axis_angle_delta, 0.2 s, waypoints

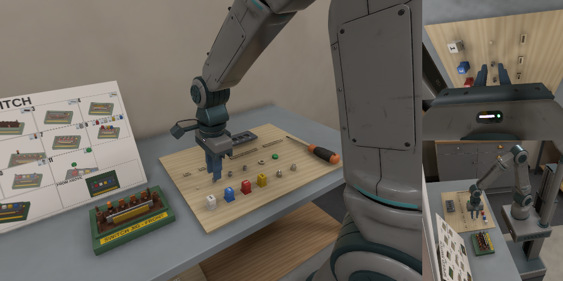R 442 49 898, 0 0 -100, 100 -1 0, 24. Camera 14 280 1270, 77 -41 -49, -49 -87 -4

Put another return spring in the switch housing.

position: 0.0 -0.1 -0.8; rotation: 0.77 0.63 0.00 0.5
